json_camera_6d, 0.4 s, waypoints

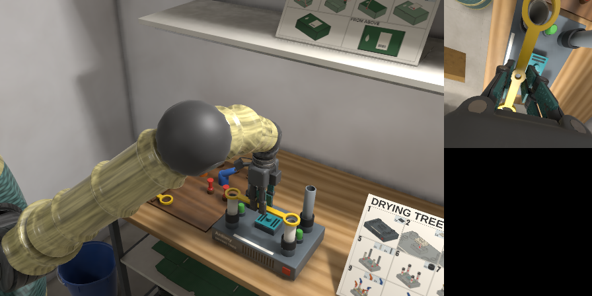R 115 162 1217, 1 84 54, 58 -45 68, 24. Camera 988, 0 -84 -54
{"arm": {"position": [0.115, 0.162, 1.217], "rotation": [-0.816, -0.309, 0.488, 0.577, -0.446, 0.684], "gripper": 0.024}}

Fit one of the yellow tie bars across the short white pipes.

{"arm": {"position": [0.115, 0.169, 1.221], "rotation": [-0.821, -0.306, 0.482, 0.571, -0.441, 0.692], "gripper": 0.018}}
